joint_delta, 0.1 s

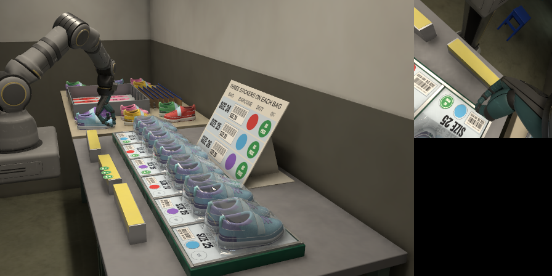R joints -21 47 36 87 -27 57 -110, 388 327 68, 54 -6 -84, -83 10 -54, 0, tips 13 36 102, 14 49 103, 6 37 61. Torso joints 583. Base. Camera 171 -1262 505, 34 89 -30, 93 -36 1

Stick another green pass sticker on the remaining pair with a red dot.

R365360444704370374716500t501509495i502486495m500500498 B500500500
